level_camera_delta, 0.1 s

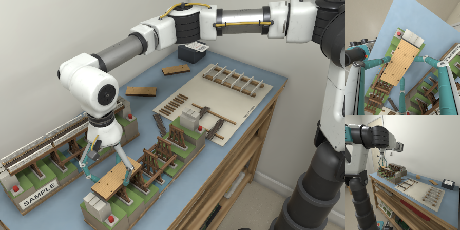R -162 651 500, 0 100 0, -80 0 60, 76, tips 0 -45 200, 38 21 200, -39 21 200. Base. Camera 817, 0 66 75, 100 0 0

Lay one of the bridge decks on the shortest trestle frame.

R502500501500500500485t500509499i496493499m503493500 B500500500
